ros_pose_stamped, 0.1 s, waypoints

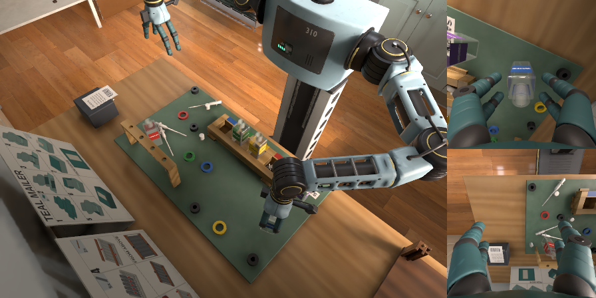R 343 -395 1075, 0 0 -100, 0 100 0, 112, tips 19 -66 131, 19 66 131, -19 66 131, -19 -66 131. L 486 256 909, 0 0 -100, 93 37 0, 62, tips 19 39 131, 19 -39 131, -19 -39 131, -19 39 131. Base. Camera 793 360 1659, -40 -40 -83, -71 70 1
right_pose: {position: {x: 0.3431, y: -0.3950, z: 1.0750}, orientation: {x: 0.000, y: -1.000, z: -0.001, w: 0.001}}
right_gripper: {position: 0.1117}
right_thumb: {thumb_x: 0.0186, thumb_y: -0.0659, thumb_z: 0.1312}
right_index: {index_x: 0.0186, index_y: 0.0657, index_z: 0.1312}
right_middle: {middle_x: -0.0186, middle_y: 0.0657, middle_z: 0.1312}
right_ring: {ring_x: -0.0186, ring_y: -0.0657, ring_z: 0.1312}
left_pose: {position: {x: 0.4864, y: 0.2559, z: 0.9087}, orientation: {x: -0.560, y: -0.829, z: 0.000, w: 0.002}}
left_gripper: {position: 0.0617}
left_thumb: {thumb_x: 0.0186, thumb_y: 0.0390, thumb_z: 0.1305}
left_index: {index_x: 0.0186, index_y: -0.0390, index_z: 0.1310}
left_middle: {middle_x: -0.0186, middle_y: -0.0386, middle_z: 0.1309}
left_ring: {ring_x: -0.0186, ring_y: 0.0385, ring_z: 0.1307}
base: {forward: 0.0000, left: 0.0000, turn_left: 0.000}

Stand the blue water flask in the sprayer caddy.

right_pose: {position: {x: 0.3428, y: -0.3948, z: 1.0751}, orientation: {x: 0.000, y: -1.000, z: 0.000, w: 0.001}}
left_pose: {position: {x: 0.4864, y: 0.2559, z: 0.8947}, orientation: {x: -0.559, y: -0.829, z: -0.001, w: 0.000}}
left_thumb: {thumb_x: 0.0186, thumb_y: 0.0392, thumb_z: 0.1305}
left_index: {index_x: 0.0186, index_y: -0.0393, index_z: 0.1310}
left_middle: {middle_x: -0.0186, middle_y: -0.0389, middle_z: 0.1310}
left_ring: {ring_x: -0.0186, ring_y: 0.0388, ring_z: 0.1308}
base: {forward: -0.0001, left: -0.0001, turn_left: 0.000}
